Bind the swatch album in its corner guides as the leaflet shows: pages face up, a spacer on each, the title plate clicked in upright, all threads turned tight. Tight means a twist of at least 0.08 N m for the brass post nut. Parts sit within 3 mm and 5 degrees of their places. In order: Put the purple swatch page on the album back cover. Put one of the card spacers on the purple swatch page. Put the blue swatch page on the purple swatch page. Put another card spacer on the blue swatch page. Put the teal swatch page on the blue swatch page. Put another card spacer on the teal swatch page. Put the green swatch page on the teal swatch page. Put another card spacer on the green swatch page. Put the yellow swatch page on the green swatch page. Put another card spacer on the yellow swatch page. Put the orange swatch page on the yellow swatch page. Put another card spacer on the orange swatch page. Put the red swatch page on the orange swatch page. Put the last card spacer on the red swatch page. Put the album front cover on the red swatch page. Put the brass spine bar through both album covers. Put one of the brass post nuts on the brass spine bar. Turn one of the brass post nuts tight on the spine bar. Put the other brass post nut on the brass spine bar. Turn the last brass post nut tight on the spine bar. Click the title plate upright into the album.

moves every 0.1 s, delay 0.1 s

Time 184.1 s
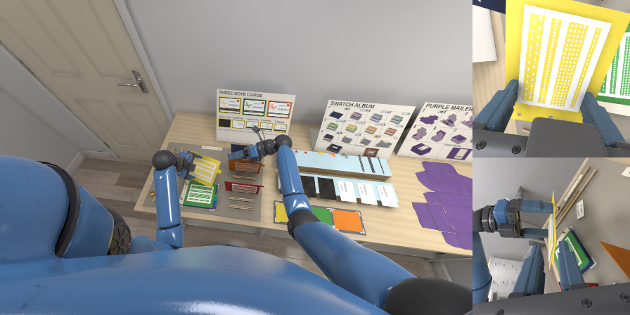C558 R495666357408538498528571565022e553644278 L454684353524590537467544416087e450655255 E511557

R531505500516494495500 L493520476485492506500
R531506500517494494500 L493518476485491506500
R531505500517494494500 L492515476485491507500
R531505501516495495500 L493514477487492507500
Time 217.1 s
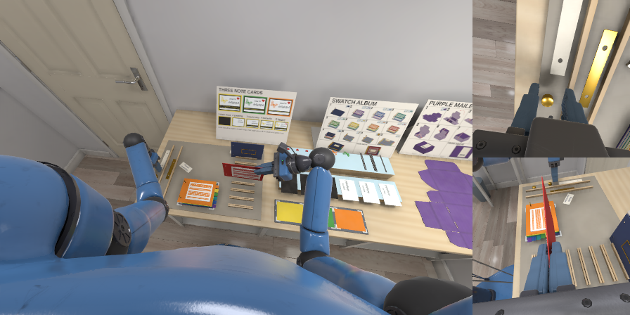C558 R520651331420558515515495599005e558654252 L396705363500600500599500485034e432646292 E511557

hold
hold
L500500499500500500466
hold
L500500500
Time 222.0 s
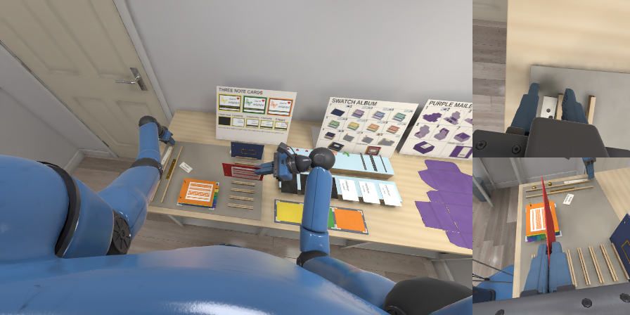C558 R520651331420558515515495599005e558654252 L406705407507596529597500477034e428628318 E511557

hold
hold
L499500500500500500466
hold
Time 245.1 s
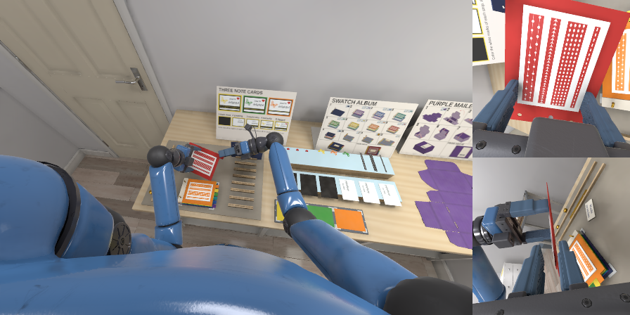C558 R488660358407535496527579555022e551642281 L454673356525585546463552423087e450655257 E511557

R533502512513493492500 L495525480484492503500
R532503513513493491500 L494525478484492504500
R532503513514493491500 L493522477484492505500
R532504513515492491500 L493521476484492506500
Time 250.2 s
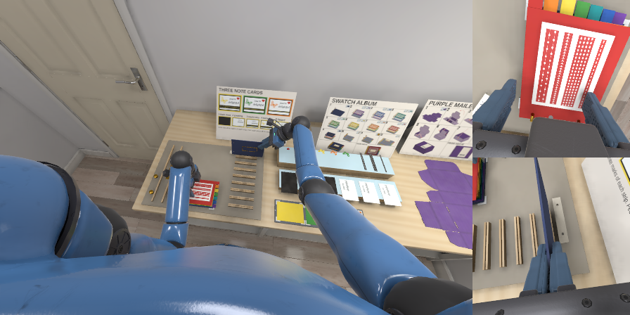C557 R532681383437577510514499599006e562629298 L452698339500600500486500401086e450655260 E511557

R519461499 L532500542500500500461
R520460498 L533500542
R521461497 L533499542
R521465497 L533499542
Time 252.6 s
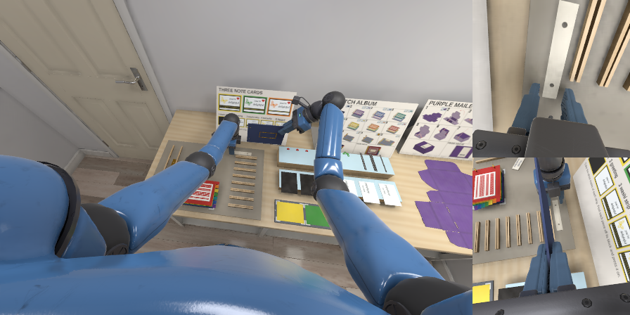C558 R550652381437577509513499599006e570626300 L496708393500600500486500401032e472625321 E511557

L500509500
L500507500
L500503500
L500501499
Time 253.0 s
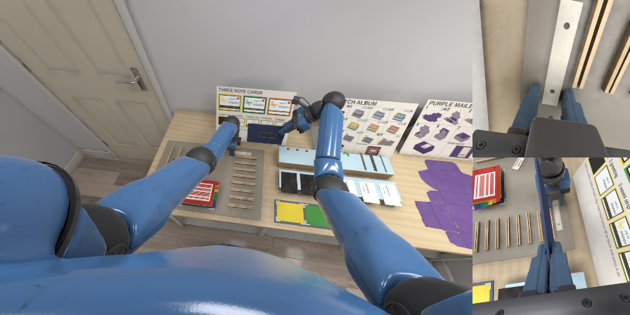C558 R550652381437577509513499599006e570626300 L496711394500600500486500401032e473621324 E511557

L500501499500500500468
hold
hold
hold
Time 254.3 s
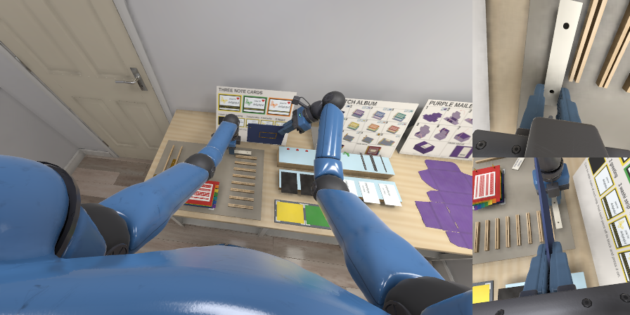C558 R550652381437577509513499599006e570626299 L495706392500600500489500401021e471626320 E511557

L483474480499486500500
L479482475499484500500
L477491473499482500500
L475497471499482500500
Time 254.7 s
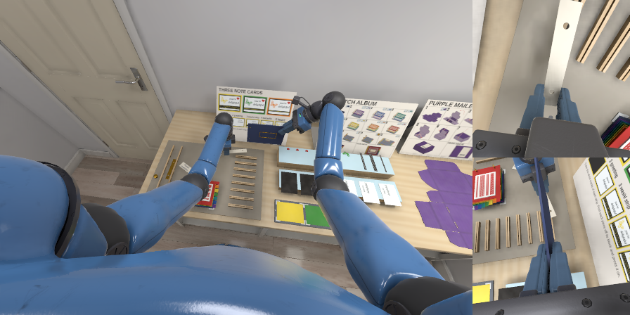C558 R551652381437577509513499599006e570626300 L487697383500600500511500401021e466638308 E511557

L474500471500482500500
L474500470500481500500
L475500470499481500500
L475500470499481500500
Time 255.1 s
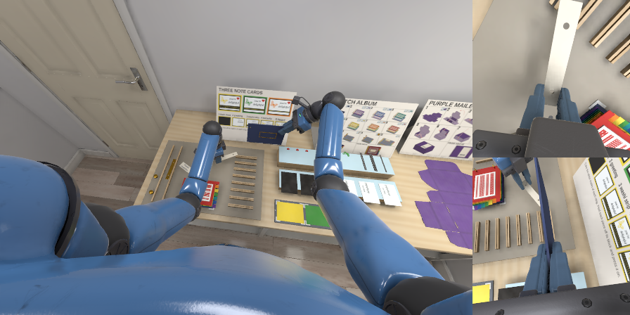C558 R551652381437577509513499599006e570626300 L476696370501600500539500408021e459647294 E511557

L474500470500482501500
L475500471500482501500
L475500471499482500500
L475500470499482500500
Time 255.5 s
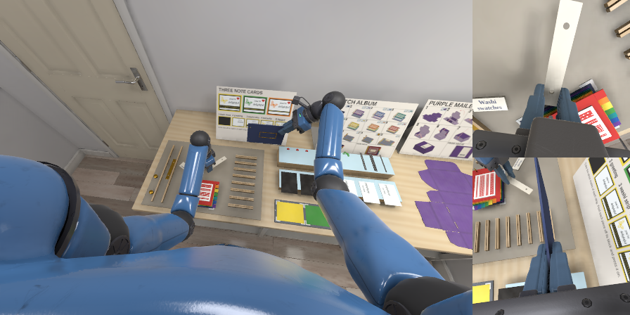C558 R551652381437577509513499599006e570626300 L465696357500600500564500423021e454652281 E511557

L475500470500481500500
L475500471500482500500
L475500471499482500500
L475500470499482501500
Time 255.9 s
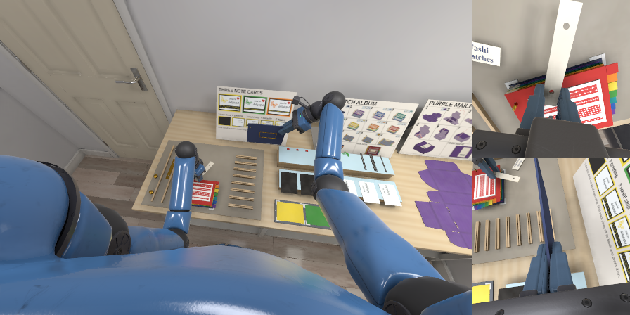C558 R551652381437577509513499599006e570626300 L453696344501600500583499444021e451655268 E511557

L475500470500482501500
L475500471500482500500
L475500472500482500500
L477501474500484501500
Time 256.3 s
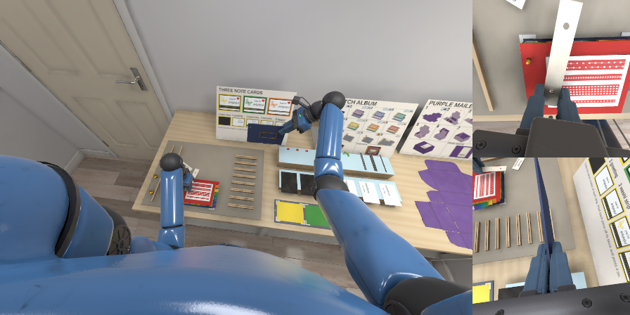C558 R551652381437577509513499599006e570626300 L442696331501600500595499469021e450655255 E511557

L481502478499487501500
L488503485499492500500
L494503492500496500500
hold
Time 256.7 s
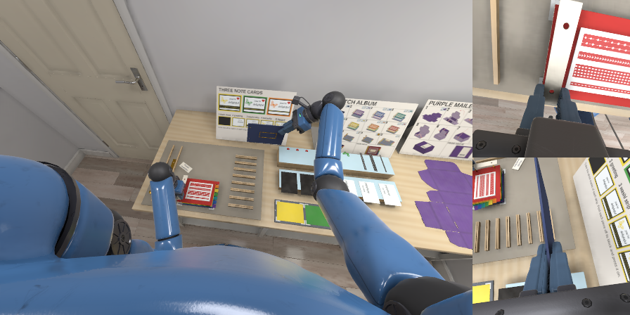C558 R551652381437577509513499599006e570626300 L435697323501600500599499486021e452655247 E511557

L499500500
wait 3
L500501499
L501502499
L501503499
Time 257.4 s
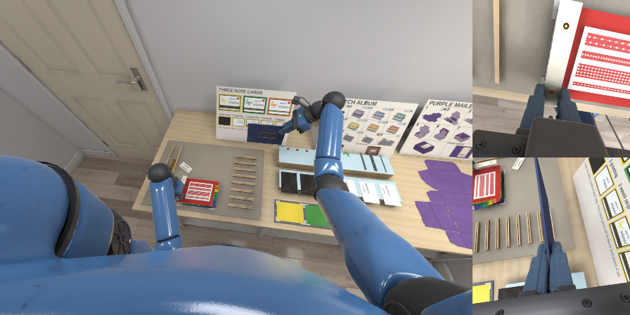C558 R551652381437577509513499599006e570626300 L434698323500600500599500486021e452655246 E511557

L500504499500500501500
L500505499
L500506500
L500508500
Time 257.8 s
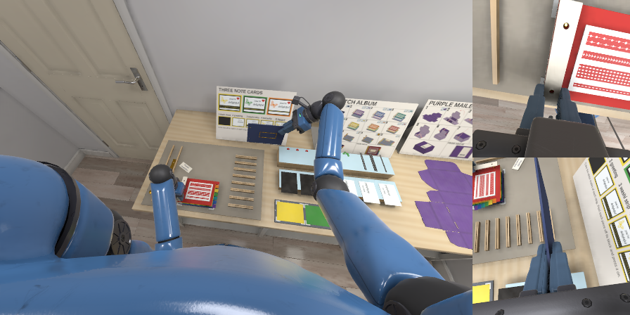C558 R551652381437577509513499599006e570626300 L434700323500600500599500486021e453655246 E511557

L500508500
L500505499
L500502499500500500510
L500501499500500500506
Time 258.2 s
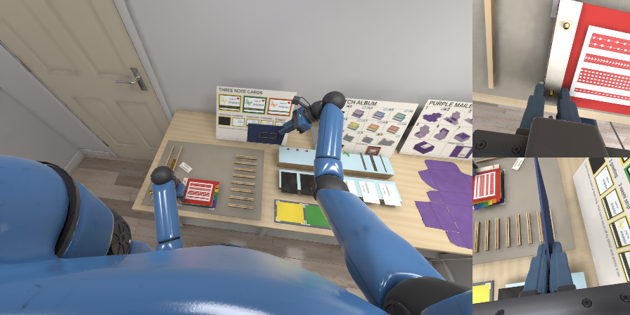C558 R551652381437577509513499599006e570626300 L435703322500600500599500486021e453654245 E511557

hold
hold
L500500500
hold
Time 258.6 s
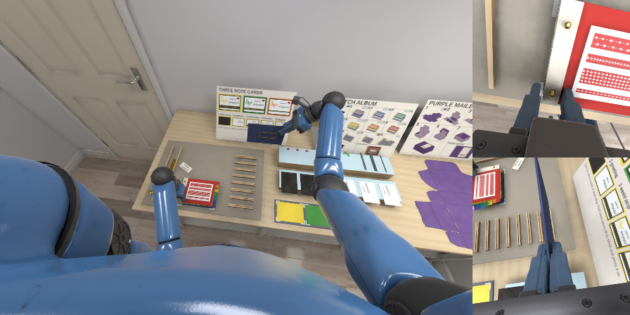C558 R551652381437577509513499599006e570626300 L434703322499600500599501487030e453654245 E511557

hold
hold
hold
hold
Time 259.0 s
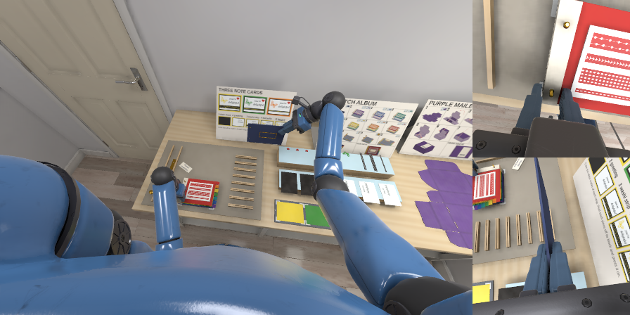C558 R551652381437577509513499599006e570626300 L435703322500600500599500486027e453655245 E511557

hold
hold
L500499500
hold
hold
L499499500
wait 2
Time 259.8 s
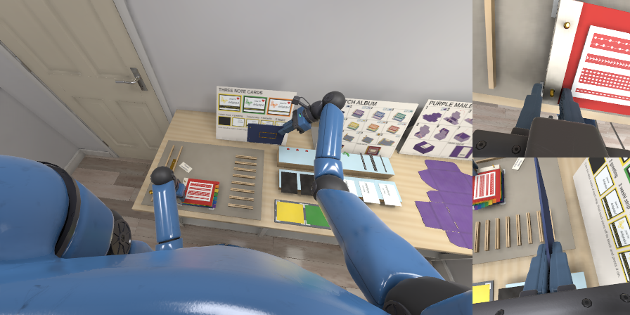C558 R551652381437577509513499599006e570626300 L434703323500600500599500486027e453655245 E511557

L500499500500500499473
hold
hold
hold
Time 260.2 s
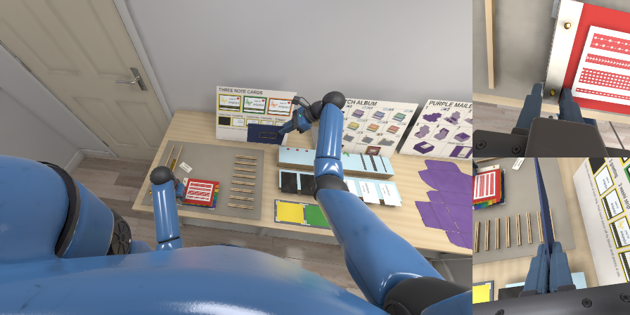C558 R551652381437577509513499599006e570626300 L434703323500600500599500487027e453655245 E511557

hold
hold
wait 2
L500501499499500500523
hold
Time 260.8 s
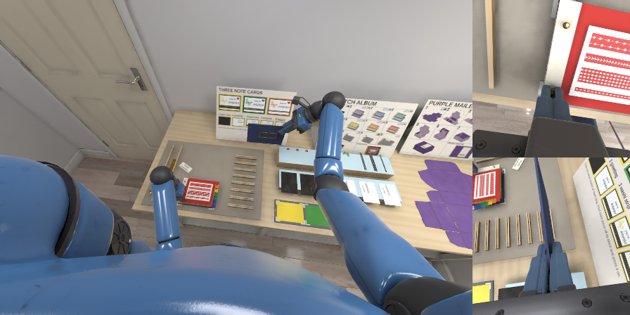C558 R551652381437577509513499599006e570626300 L434702323500600500599500486004e453655246 E511557

hold
hold
hold
hold
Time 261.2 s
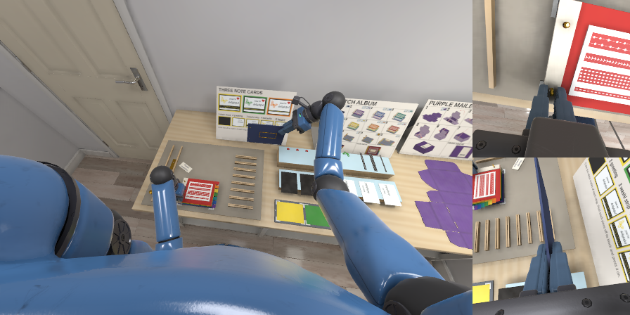C558 R551652381437577509513499599006e570626300 L434703323500600500599500487019e453655246 E511557

hold
hold
R496501496497501501500 L501495501501501500500
R491502492494502502500 L501490502501503500535
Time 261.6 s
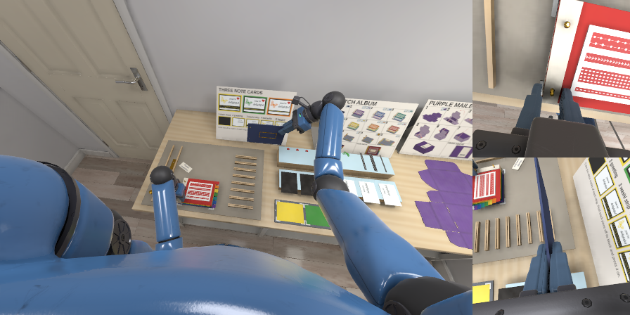C558 R550652381437577509513500599006e570626300 L434703322500600500599500486027e453655246 E511557

R483503486490504504500 L502487504502506500500
R477504481486505505500 L503486507503510499500
R474505478484505505500 L504488511505514499500
R474505478483505505500 L504490512506517499500
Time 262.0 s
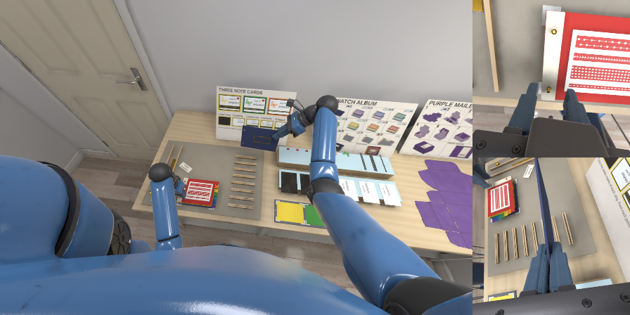C558 R542654374432574500519518597006e568628298 L436697325501600504597500474045e452655247 E511557

R473505478483506505500 L505491512506518499500
R474505478483506506500 L505491513506517499500
R473505478484506506500 L506490513506517500500
R473504478484505506500 L506489512506517500500
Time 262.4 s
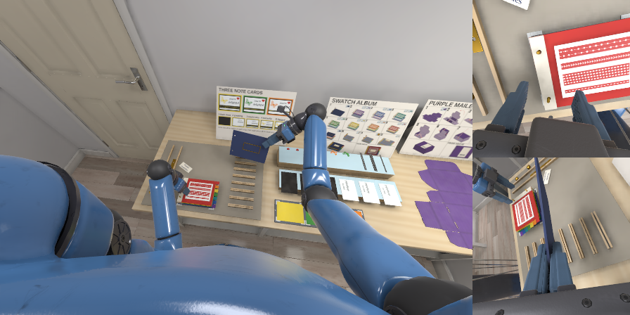C558 R530656364426566488525544586006e564632294 L438693331505599512586502449062e452655248 E511557

R474504478483505506500 L506490511506517500500
R474504479483506505500 L506490511507517501500
R474504479484506505500 L506489511507517501500
R474504479484506506500 L506489511507517501500
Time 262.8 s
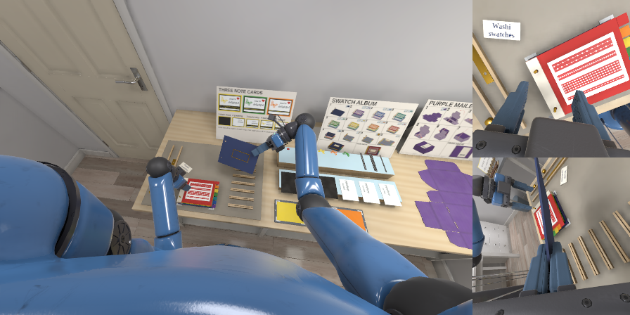C558 R518658355420556479528566570006e560637289 L441688336508598520570509429062e452655249 E511557

R476504481485505505500 L506489511507517502500
R480503484487504504500 L506489511507517502500
R487502490492503503500 L507488511507517502500
R494501495496501502500 L507488511507517502500
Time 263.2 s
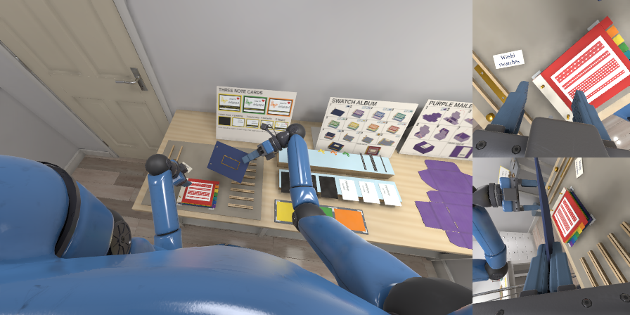C558 R508660347414545475527581552006e557641283 L444683341512595528548519414062e451655251 E511557

L507488510507516503500
L507488509508516503500
R500499500 L507488509508516503500
L507487509508516503500
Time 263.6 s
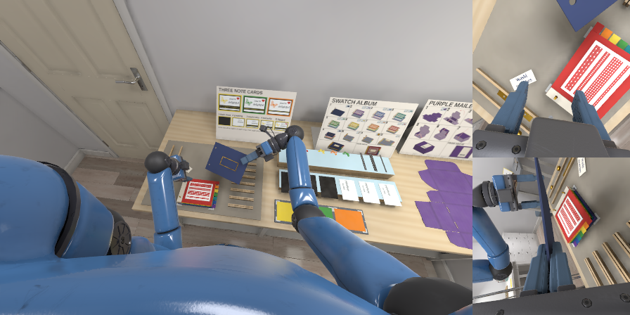C558 R507660347414544474526582550006e556642282 L447677346516592536521532408062e451655253 E511557

L507487509508516504500
R499500500 L507487509508516504500
R497500501 L507487508508516504500
R492501502 L507487508508516504500
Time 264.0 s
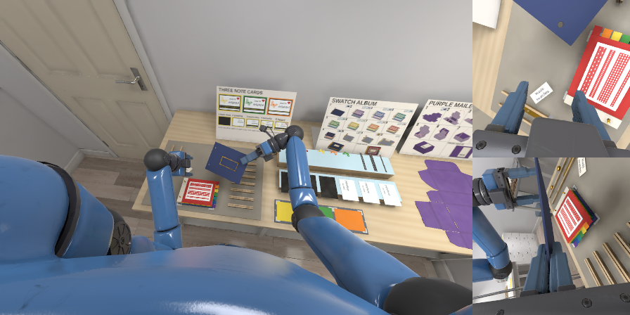C558 R507660347414544474526582550006e556642282 L450672350520589542499543410062e450655254 E511557

R481502504 L507487508508516505500
R470504507 L507487508509515505500
R462505508 L507487507509514504500
R459506509 L506488506508513504500
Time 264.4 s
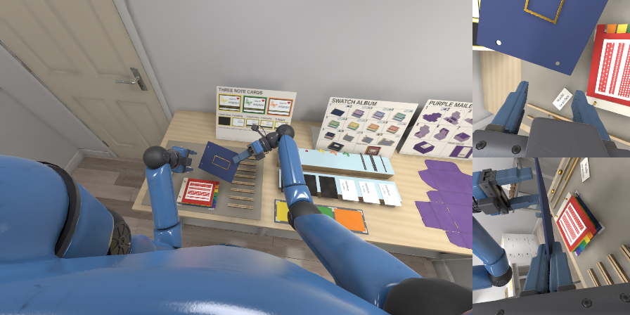C558 R497662349414543474526582550006e553640284 L453666353525584548474553419062e450655256 E511557

R460506509 L504491504506510504500
R463505508 L503494502503506502500
R473503506 L502497501
R484502504 L501499500501500500500
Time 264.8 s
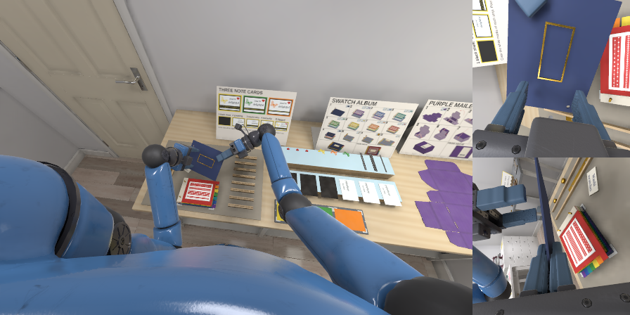C558 R480664353414544474526582550006e546636289 L455663355527582550462557428062e450655257 E511557

R494501502
R499499500 L500500500500500500500
hold
hold
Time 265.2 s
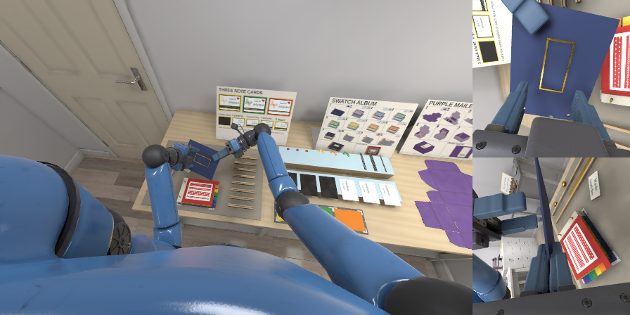C558 R477665354414544474527582550006e544635291 L455663355527582551462558428062e450655257 E511557

R500500500 L501502501
L501506503
L502509505
L503510505
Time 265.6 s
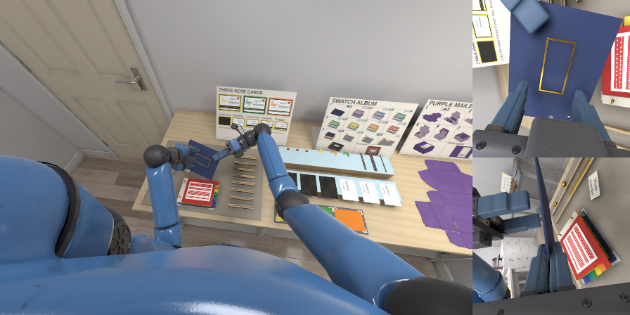C558 R477665354414544474527582550006e544635291 L455665356527582551462558428062e450655257 E511557

L503508505
L502506503
L501503502
hold
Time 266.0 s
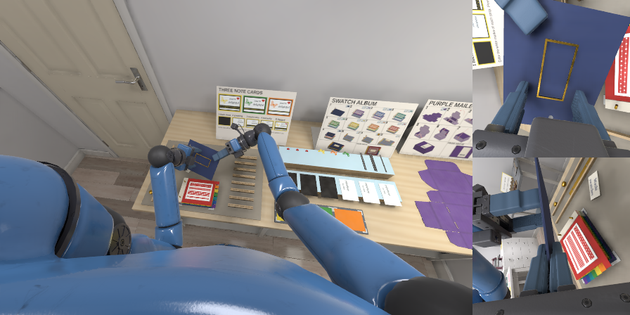C558 R477665354414544474527582550006e544635291 L456668358527582551462558428062e450655257 E511557

hold
L500500500500500500460
L500500500500500500460
L500500500500500500460
hold
L500500499500500500474
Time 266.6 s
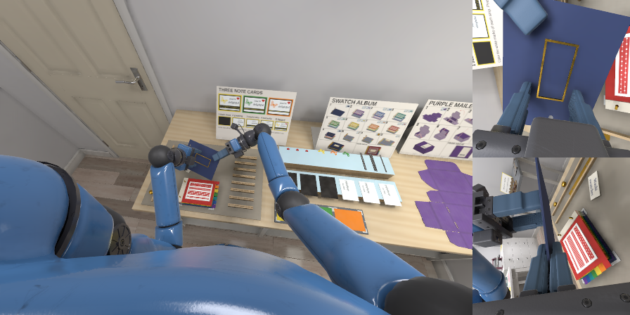C558 R477665354414544474527582550006e544635291 L457669358527582551462558428046e450655257 E511557

hold
hold
hold
R500499500500501500516
hold
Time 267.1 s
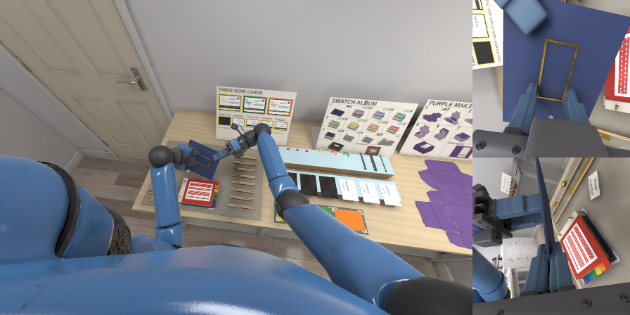C558 R477665354414544474527582550006e544635291 L457669358527582551462558428037e450655257 E511557

hold
hold
R500500500
hold
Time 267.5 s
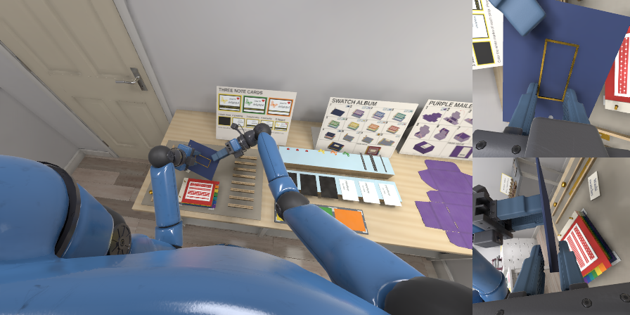C558 R477665354414544475527582550022e544635291 L457669358527582551462558428037e450655257 E511557

L500499500
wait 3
R505497501
R513493504
R522489507 L500503497498499501500
